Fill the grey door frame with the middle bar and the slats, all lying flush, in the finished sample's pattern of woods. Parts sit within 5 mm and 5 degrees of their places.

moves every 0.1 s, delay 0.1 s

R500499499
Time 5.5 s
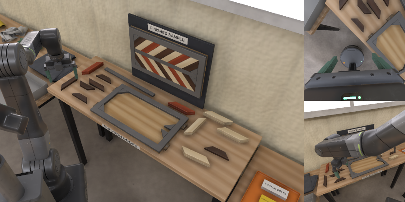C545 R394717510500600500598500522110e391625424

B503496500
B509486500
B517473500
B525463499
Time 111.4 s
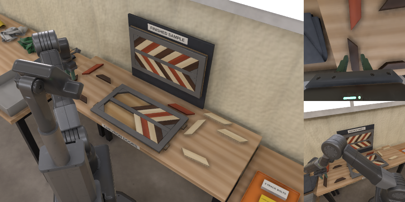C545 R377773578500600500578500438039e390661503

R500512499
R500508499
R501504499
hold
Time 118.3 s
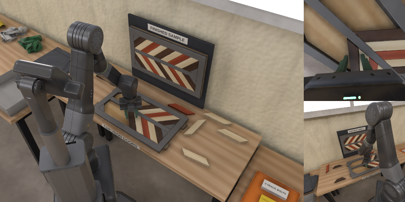C545 R474773499500600500599500516039e442633469

hold
hold
R500495499
R500489498
R504481495500498500500
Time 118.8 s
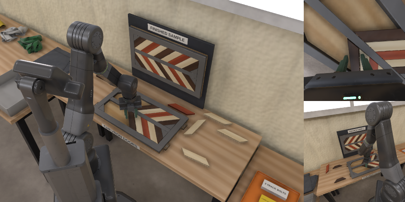C545 R474772499500600500599500516039e441632468

R510476491500496500500
R522479482500492500500
R532485473500489500500
R538492469500487500500
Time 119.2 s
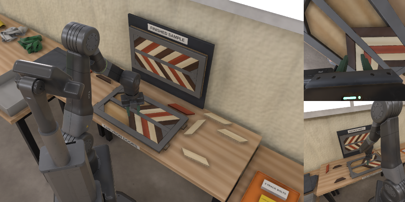C545 R479764495500600500597500522039e441629460

R540497467500486499500
R541499466500486499500
R540500466499486499500
R540500467499485499500
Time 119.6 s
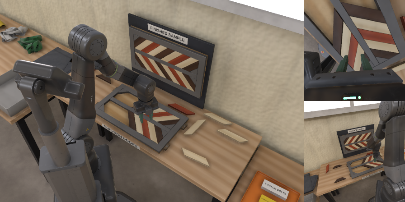C545 R496762481499600501591500541039e449629454

R540500467500485500500
R541500467500486500500
R541500466499486499500
R540500467499486499500
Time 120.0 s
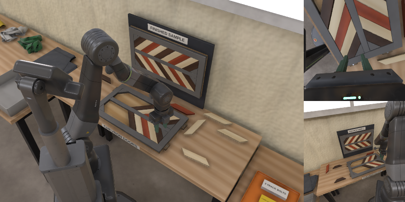C545 R514762467499600501580501560039e459631450

R540500467500486499500
R540500468500486499500
R539500468499486499500
R535503471499487499500
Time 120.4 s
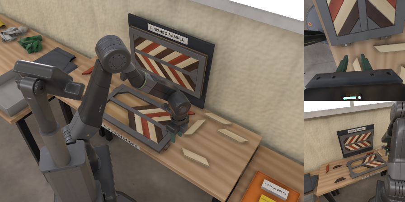C545 R532762453499600501565500576039e470635445

R530506475500489500500
R522509482500492500500
R514512488499495499500
R507512494499497499500
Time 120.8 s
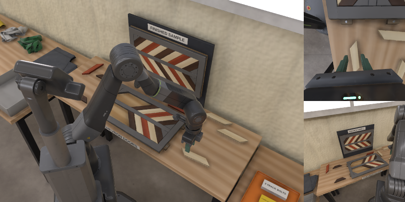C545 R546765442499600500552500585039e481640441

R502509498
R500506500
R499503501
hold
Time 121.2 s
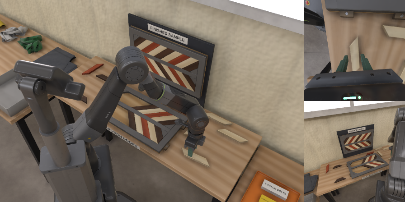C545 R548769441500600500550500587039e484643441

hold
R499500500
hold
R499500500
R498503501
R498508501
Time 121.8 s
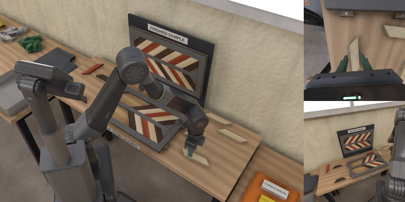C545 R548770441500600500550500587039e485643441

R499513501
R499515500
R499512500
R499507500
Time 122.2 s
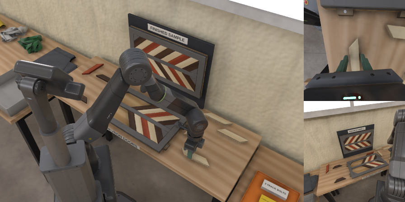C545 R548775441500600500550501587039e488646442

R499503500
hold
hold
R499499501501500500481
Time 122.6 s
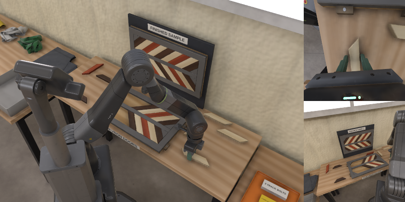C545 R548777441500600500550500587039e489647443

hold
hold
hold
hold
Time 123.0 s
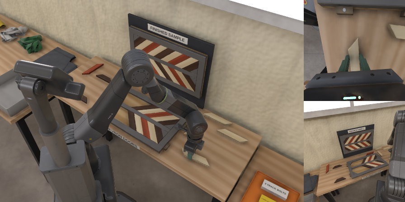C545 R548777441500600501550500587030e489647442

hold
R499497500
R499492500
R497483502
R494473506499499500500
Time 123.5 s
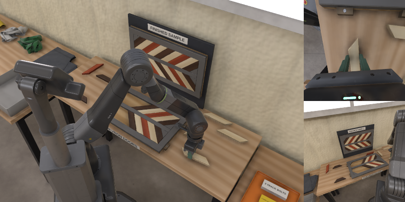C545 R548775441500600501550500587030e488646442

R487470516499497500500
R476473528500494500500
R468482537500491500500
R464491542500490500500
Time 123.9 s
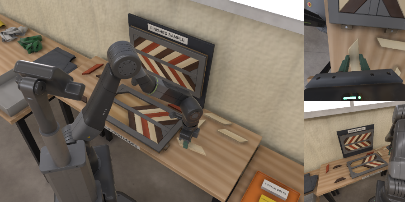C545 R540763450500600500544500590030e478639444

R464498544501490500500
R464500543501490500500
R463500543500490500500
R463499543500490501500
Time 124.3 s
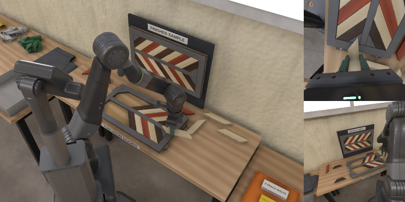C545 R525762468500600500530500595030e466635451

R463499543501490501500
R464499543501490500500
R464500543500490500500
R464500543500490500500
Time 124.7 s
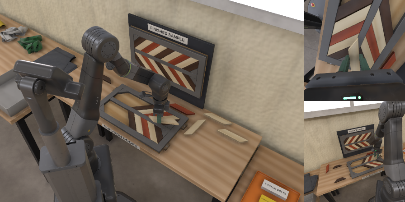C545 R509762487500600500515500599030e457633458

R463500543501491501500
R463499543501490501500
R464500543501490500500
R465501542500491500500
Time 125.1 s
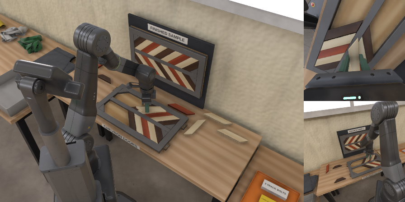C545 R493762505500600500500500600030e449633465

R468503538500491500500
R473506532501492501500
R480509523501495501500
R488513514501497500500
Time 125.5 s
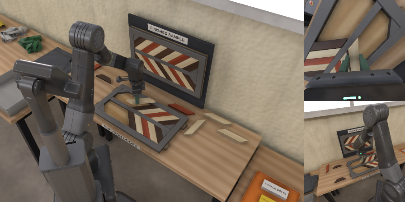C545 R479765522500600500487500599030e442636475

R494512507
R497509502500499500500
R499505500
hold
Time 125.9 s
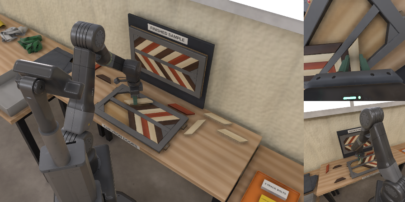C545 R477769524500600500485500599030e442638478

R500501498
hold
R499499499
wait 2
R499501499
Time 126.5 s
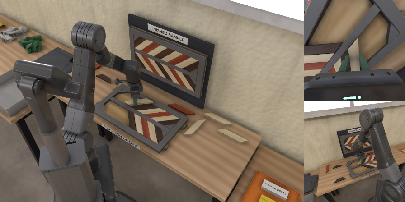C545 R477770524500600500485500599030e443638479

R499503499500501500500
R499504499
R499504499
R499504499
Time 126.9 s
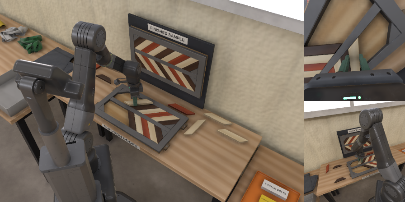C545 R477772524500600500486500599030e443639480

R500504498
R500503498
hold
R499500499500500500510
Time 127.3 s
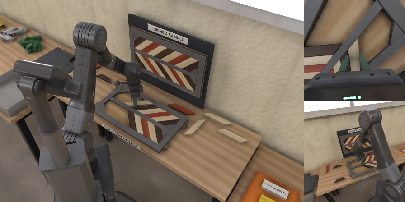C545 R478773524500600500486500599030e443640481

R499500499500500500509
hold
hold
hold
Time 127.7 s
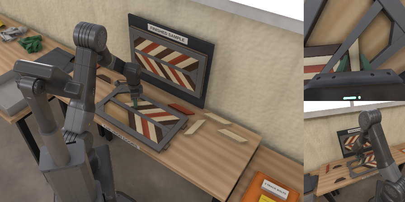C545 R478773524500600500486500599040e444640481

hold
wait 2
R500494499
R501488498
R507480496501501500500
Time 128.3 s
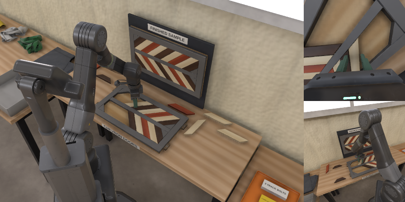C545 R478773524500600500486500599039e443639481

R516474493501503501500
R530478486501507502500
R542486481501509502500
R549494479502510502500
